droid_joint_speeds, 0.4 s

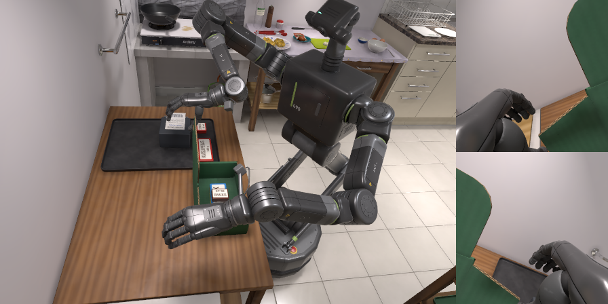R joints 132 32 -125 125 52 -96 134, 516 -204 198, 45 -17 -88, 66 -60 45, 65, tips 15 7 124, 21 86 126, 4 86 125, -13 87 121, -28 90 109. L joints 74 28 -45 68 61 -48 6, 732 144 175, 35 -32 -88, -84 32 -45, 55, tips 15 -12 124, 21 -82 125, 4 -82 125, -12 -83 122, -27 -84 109. Torso joints 235. Base. Camera 934 473 801, -52 -53 -68, -77 63 10

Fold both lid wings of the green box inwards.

[-0.02, -0.03, 0.01, -0.04, 0.00, 0.01, -0.01, 0.42, 0.000, 0.012, 0.000, 0.000, -0.010, 0.000, 0.000, -0.013, 0.000, 0.000, -0.013, 0.000, 0.000, -0.014, 0.001, -0.02, 0.00, -0.01, 0.08, -0.09, -0.01, 0.12, 0.43, 0.000, 0.000, 0.000, 0.000, 0.000, 0.000, 0.000, 0.000, 0.000, 0.000, 0.000, 0.000, 0.000, 0.000, 0.000, 0.000, 0.000, 0.000, 0.000]
